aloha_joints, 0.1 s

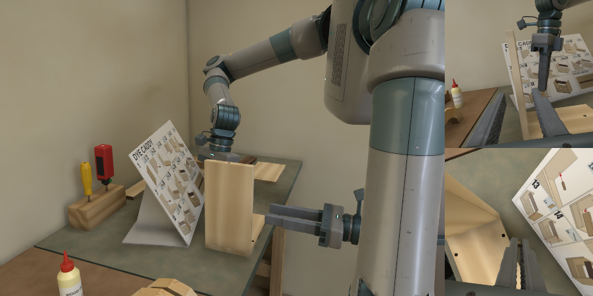R joints 70 33 -112 127 45 -70 62, 422 -85 89, 16 15 -98, 69 -72 0, 6. L joints 10 28 -114 115 -93 -96 -85, 252 38 135, 96 -27 1, -27 -96 -1, 46. Torso joints 866. Base. Camera 318 790 538, 7 -95 -30, -100 -8 0
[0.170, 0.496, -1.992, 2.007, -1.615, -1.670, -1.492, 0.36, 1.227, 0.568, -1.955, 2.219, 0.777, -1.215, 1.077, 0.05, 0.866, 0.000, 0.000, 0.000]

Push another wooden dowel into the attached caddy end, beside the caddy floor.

[0.170, 0.496, -1.992, 2.007, -1.615, -1.670, -1.492, 0.36, 1.185, 0.496, -1.955, 2.196, 0.756, -1.260, 1.122, 0.00, 0.866, 0.000, 0.000, 0.000]
